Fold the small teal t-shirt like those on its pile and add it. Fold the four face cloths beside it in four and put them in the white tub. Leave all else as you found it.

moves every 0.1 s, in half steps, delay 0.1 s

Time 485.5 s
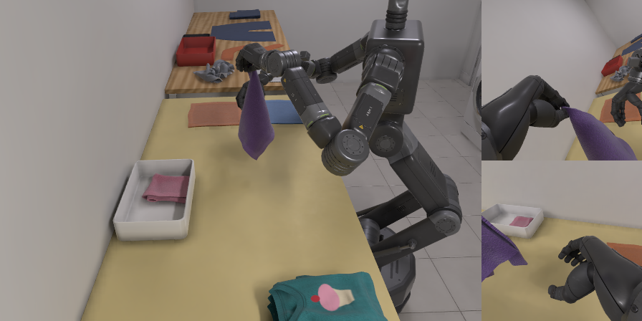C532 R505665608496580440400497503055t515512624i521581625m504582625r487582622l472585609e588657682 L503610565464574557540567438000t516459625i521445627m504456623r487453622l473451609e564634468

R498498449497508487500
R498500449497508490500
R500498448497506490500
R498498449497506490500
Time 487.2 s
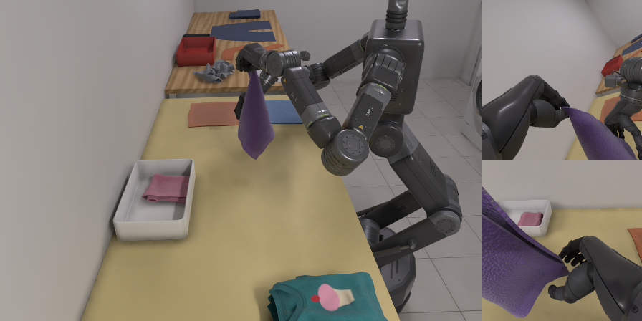C532 R503664583503577436402515514054t515512624i521581625m504582625r487582622l472585609e576656664 L503610565464574557540567438000t516459625i521445627m504456623r487453622l473451609e564634468

Ri500495500m500495500r500495500l500496500
Rt500504500i500495500m500495500r500495500l500496500
Rt500504500i500495500m500495500r500495500l500496500
Ri500495500m500495500r500494500l500496500
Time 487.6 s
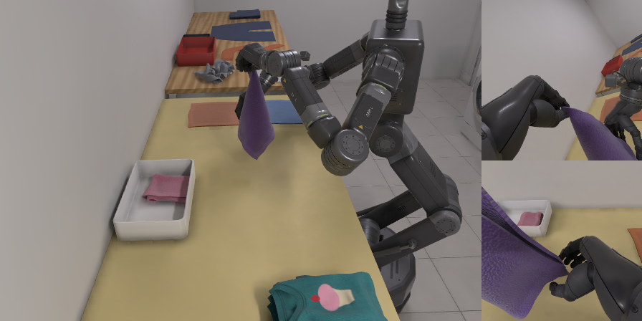C532 R503664583503577436402515514043t515518624i521576625m504576625r487577622l472580609e576656664 L503610565464574557540567438000t516459625i521445627m504456623r487453622l473451609e564634468

Rt500504500i500495500m500495500r500494500l500496500
Rt500504500i500496500m500495500r500494500l500496500
Ri500496500m500495500r500494500l500496500
Rt500504500i500496500m500495500r500494500l500496500
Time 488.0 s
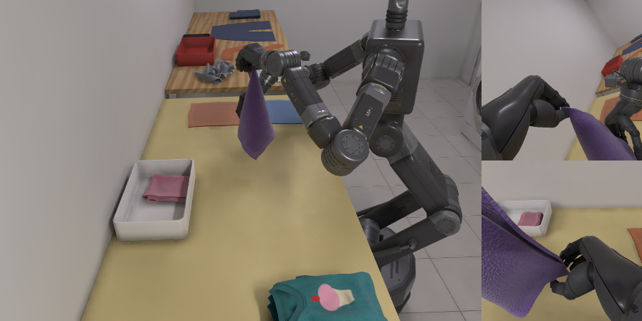C532 R503664583503577436402515514033t515522624i521570625m504570625r487569622l472575609e576656664 L503610565464574557540567438000t516459625i521445627m504456623r487453622l473451609e564634468

Rt499504500i500496500m500495500r500494500l500495500
Rt499504500i500496500m500495500r500494500l500495500
Rt500504500i500495500m500495500r500494500l501494500
Rt500504500i500495500m500495500r500494500l501494500
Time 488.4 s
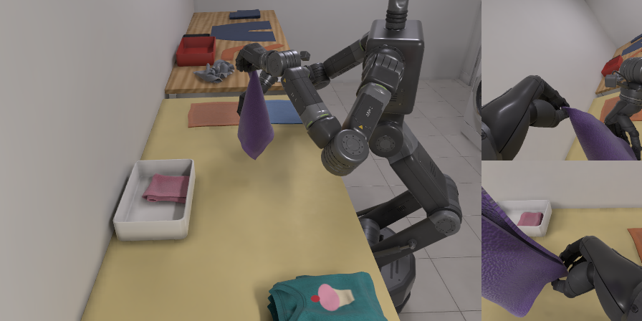C532 R503664583503577436402515514023t515526624i521565625m504564625r487562622l472569609e576656664 L503610565464574557540567438000t516459625i521445627m504456623r487453622l473451609e564634468

Rt500505500i500495500m500495500r500494500l500494500
Rt500505500i500495500m500495500r500494500l500495500
Rt500505500i500495500m500495500r500494500l500494500
Rt500505500i500495500m500495500r501494499l500494500
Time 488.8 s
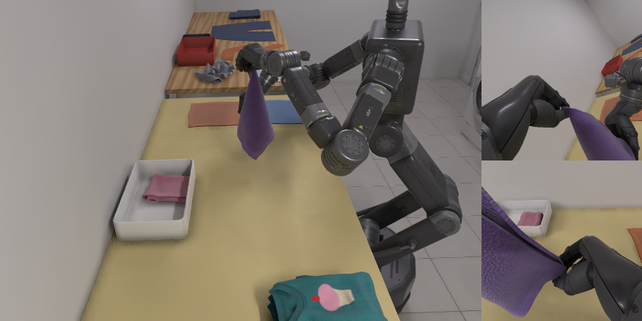C532 R503664583503577436402515514011t515532624i521558625m504557625r487554622l472561609e576656664 L503610565464574557540567438000t516459625i521445627m504456623r487453622l473451609e564634468

Rt500505500i500495500m500495500r501494499l500494500
Rt500505500i500495500m500495500l500494500
Rt500505500i500494500m500495500l500494500
Rt500506500i500494499m500494500l500494500
